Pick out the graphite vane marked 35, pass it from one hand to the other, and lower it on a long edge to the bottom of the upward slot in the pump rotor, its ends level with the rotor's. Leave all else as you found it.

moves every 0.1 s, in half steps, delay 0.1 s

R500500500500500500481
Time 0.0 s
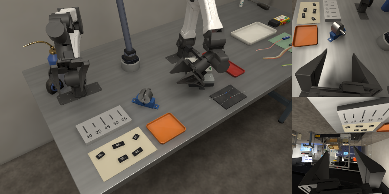C545 R436640394525558422584527547075 L533657438426562474468501595075

R514500482503504498500
R538502455509508493500
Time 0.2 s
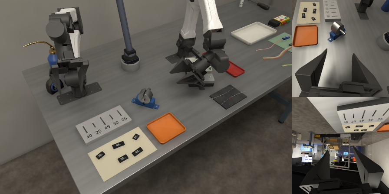C545 R436640394525558422584527547071 L533657438426562474468501595075

R571514425520508490500
R600530394531508488500
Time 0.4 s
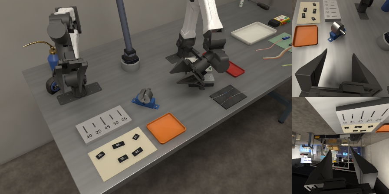C545 R438641393526560425583525549056 L533657438426562474468501595075

R622540380538508490500
R638548374541506491500
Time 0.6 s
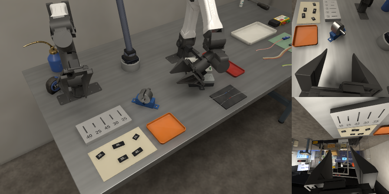C545 R444646388527569432583519552056 L533657438426562474468501595075

R646554381543504494500
R645560390547502499500
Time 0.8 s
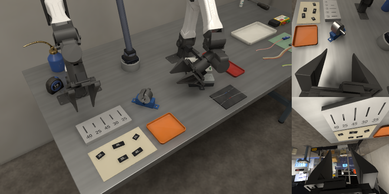C545 R450649383526575439583515554056 L533657438426562474468501595075

R640566396549504505500
R635566400549504507500
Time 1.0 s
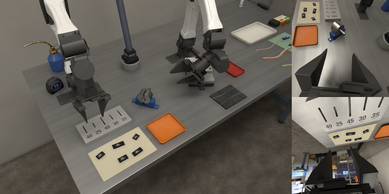C545 R461655374525583451583508556056 L533657438426562474468501595075

R625564407545504508500
R611560424537504509500
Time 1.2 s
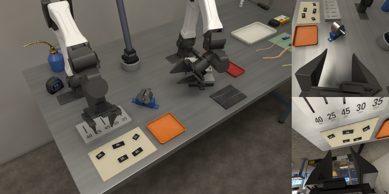C545 R470659365523588459583504556056 L533657438426562474468501595075

R588554444532502508500
R563544466
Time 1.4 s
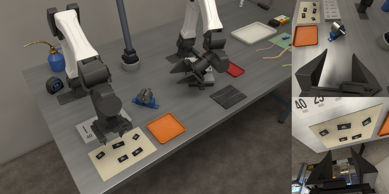C545 R478663358522591465583502556056 L533657438426562474468501595075

R542530482
R527518492
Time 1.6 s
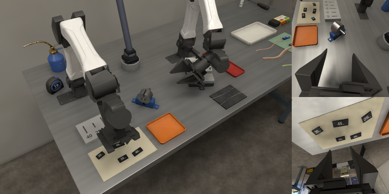C545 R482666355520593470583501556056 L533657438426562474468501595075

hold
R512506503
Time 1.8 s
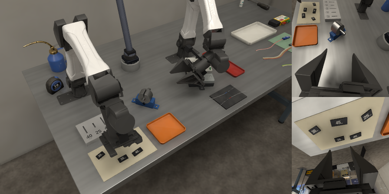C545 R483668354519594471583500555056 L533657438426562474468501595075

hold
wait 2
R508520494498496501497
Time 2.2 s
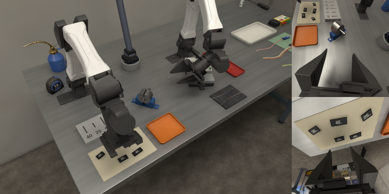C545 R483668354519594472583500555056 L533657438426562474468501595075

R506538488492492506500
R506558485491490507500
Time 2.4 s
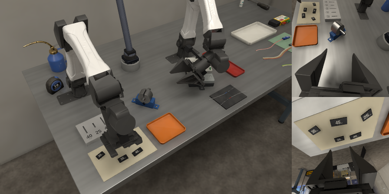C545 R483668354519594471583500555053 L533657438426562474468501595075

R503576488489488509500
R499586496493488511500
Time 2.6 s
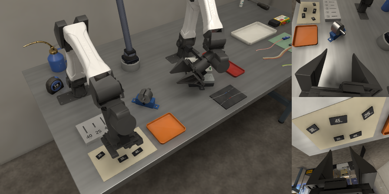C545 R484669353519593469583501556053 L533657438426562474468501595075

R496584501
R497568502498494507500
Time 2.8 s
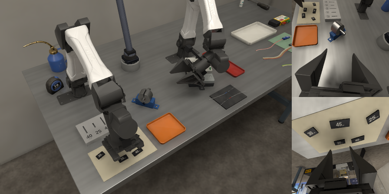C545 R484675353518594469581503558053 L533657438426562474468501595075

R498554501
R498540501498496504500
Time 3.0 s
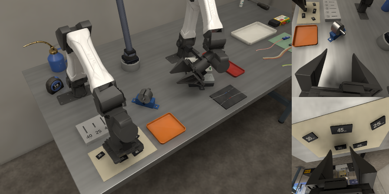C545 R483678354517594470581504559053 L533657438426562474468501595075

R497534502
hold
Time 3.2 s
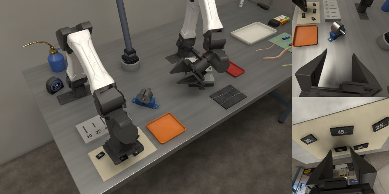C545 R483680353517593469581504559053 L533657438426562474468501595075

R497526505502498506500
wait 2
R497526505502498506478
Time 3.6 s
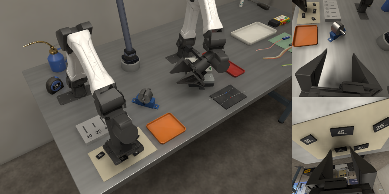C545 R483680353517593469581505559053 L533657438426562474468501595075

hold
hold
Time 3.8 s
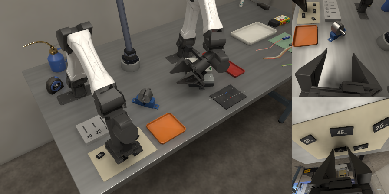C545 R484680354518593469581504559034 L533657438426562474468501595075

R494526505502498506493
hold
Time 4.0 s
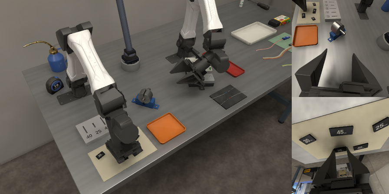C545 R484680353518593469581504559034 L533657438426562474468501595075

hold
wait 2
R498476514501494502500 L496492498484516495460
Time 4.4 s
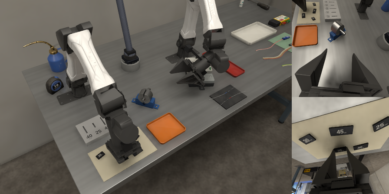C545 R484680353518593468581505559034 L533657438426562474468501595075

R507428525500486497500 L491480495467534490460
R521388552498466484500 L488464484445552482463
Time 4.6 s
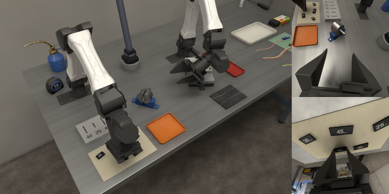C545 R484680353518593468581505559034 L533657438426562474468502595063

R537352583493442472500 L487446467426566477500
R560328600484426457500 L482434458413574474500
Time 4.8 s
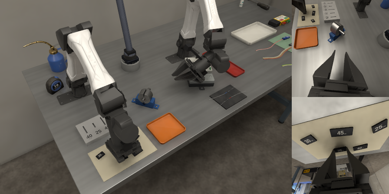C545 R484679354518594469580504560034 L533656438426562475472506596029

R575334619478416449500 L481430456408578473500
R573370646480410452500 L480432458408578473500
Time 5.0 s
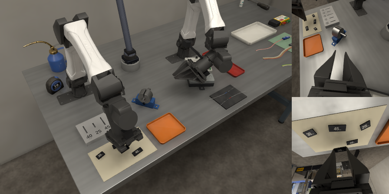C545 R487667358528591469572501569034 L532651434426562474488526596026

R570408664484410457500 L476436460408578473500
R570430671484410460500 L475438458408578473500
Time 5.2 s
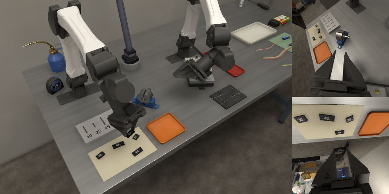C545 R492654366544584468559499580034 L531646430426561473505545589026

R573434674481412456500 L471440457406578474500
R575432677479412453500 L468440449405576473500
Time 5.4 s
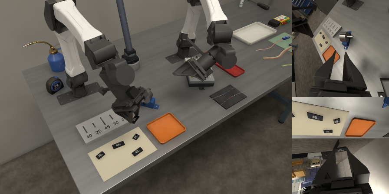C545 R496650377555580476544497590034 L530642427425561472521561577026

R572436677477416452500 L463444443408572473500
R563448662480424455500 L456456443413564474500
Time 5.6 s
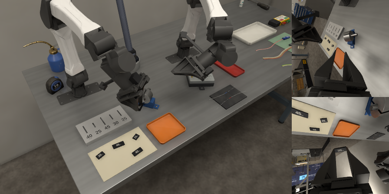C545 R500646388565574484526498596034 L529637423425560472536573559026

R554462641485434461500 L452470449426554477500
R541476608488448471500 L457490468444542480500
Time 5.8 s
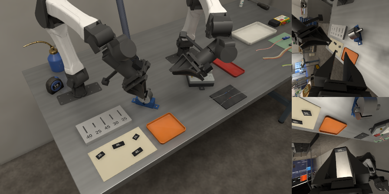C545 R504642400574567493508501600034 L526633418424558470547580537026

R530484578491462479500 L465504481461530485500
R521488552493474485500 L477512490
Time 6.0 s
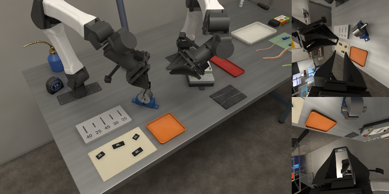C545 R507640409579561502495503600034 L523630416423557470553582520026

R513490536 L487512493
L492510493
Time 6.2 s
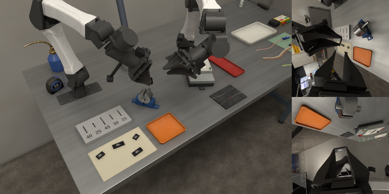C545 R509640413580559506489505599034 L520630416423556471556582511026

L496510495493504495500
hold
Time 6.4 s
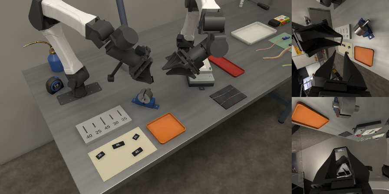C545 R509639415581558508487505599034 L520630416423556470556582508026

L496508498
hold
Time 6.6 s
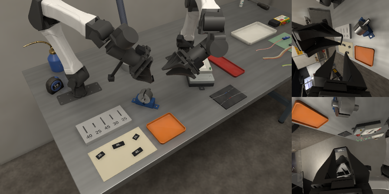C545 R510639415581558508486506599034 L520630416423556470557582507026

hold
R502498506 L485504497497500502500
R501498504499496498500 L475502497496498508500
L458512498498496514500
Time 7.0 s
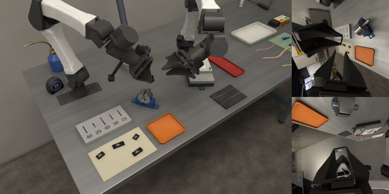C545 R510639415581558508486506599034 L520630416423556470557582507026

L446522502502496516500
L442522504501498512500
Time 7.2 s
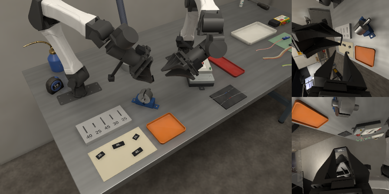C545 R510639415581558508486506599034 L519632415422555470556583507026

L446516502499498508500
L457508500
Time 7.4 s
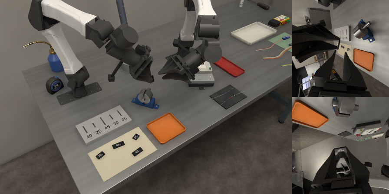C545 R510639415581558508486506599034 L515636416421555471554583511026

L468502502495500504500
L480496503496500501500
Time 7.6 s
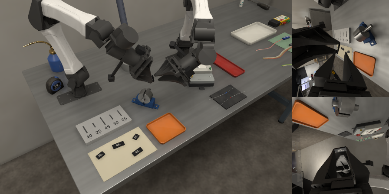C545 R510639415581558508486506599034 L512638416421554472553584511026

L487492503
R501498504
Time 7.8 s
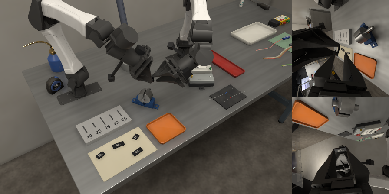C545 R510639415581558508486506599034 L511639416420553472552584511026

hold
hold
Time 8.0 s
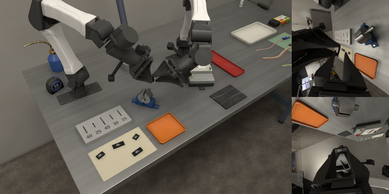C545 R510639415581558508486506599034 L510639416420553472552585511026

L490486503497502502500
L487482503496502508500
L486478501
L489478499495502509500
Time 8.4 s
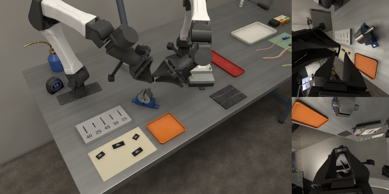C545 R510639415581558508486506599034 L510639416420553472552585511026

hold
L491482502
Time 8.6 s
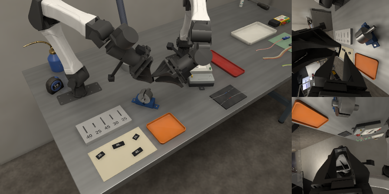C545 R510639415581558508486506599034 L510638416420552471552585510026

hold
hold
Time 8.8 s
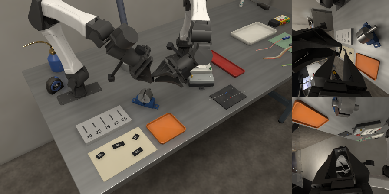C545 R510639415581558508486506599034 L509638415419551471551586510026

L494488505498502504500
L494488505
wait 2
L494488505498502504473
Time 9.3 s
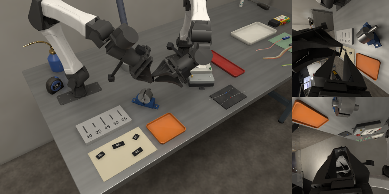C545 R510639415581558508486506599034 L509637415419551471550586509026

hold
hold
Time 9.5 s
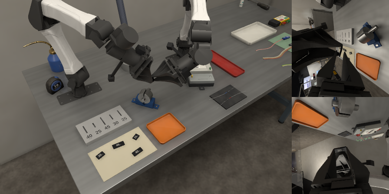C545 R510639415581558508486506599034 L509637415419551471550586509008

hold
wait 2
L494488505498502504523
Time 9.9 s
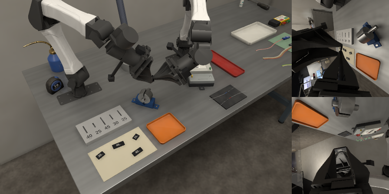C545 R510639415581558508486506599034 L509637415419551471551586509003

hold
hold
